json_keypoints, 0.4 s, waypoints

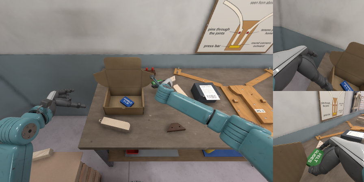R 659 -133 873, 65 37 -67, 49 -87 0, 43, tips 15 8 124, 15 89 125, 6 44 63. L 461 260 981, 55 -61 -57, -74 -67 0, 72, tips 15 12 123, 16 -106 124, 6 -44 75. Base. Head 0 48. Camera 140 0 1383, 67 0 -74, 0 -100 0
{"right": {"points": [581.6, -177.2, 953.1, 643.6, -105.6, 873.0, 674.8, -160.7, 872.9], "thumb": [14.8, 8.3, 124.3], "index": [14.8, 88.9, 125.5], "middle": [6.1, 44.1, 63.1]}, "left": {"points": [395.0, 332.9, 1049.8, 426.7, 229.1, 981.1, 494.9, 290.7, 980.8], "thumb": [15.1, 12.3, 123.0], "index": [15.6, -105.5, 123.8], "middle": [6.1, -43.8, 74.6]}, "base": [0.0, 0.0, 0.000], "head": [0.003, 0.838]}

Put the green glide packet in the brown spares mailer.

{"right": {"points": [475.6, -180.3, 991.0, 541.3, -115.1, 910.9, 565.1, -157.1, 910.8], "thumb": [15.1, 21.8, 123.4], "index": [15.5, 75.0, 125.6], "middle": [6.1, 44.1, 62.9]}, "left": {"points": [394.9, 332.8, 1049.9, 426.7, 229.1, 981.1, 494.6, 290.7, 980.8], "thumb": [15.1, 11.9, 123.1], "index": [15.8, -105.6, 124.2], "middle": [5.7, -43.4, 74.8]}, "base": [0.1, 0.0, 0.000]}
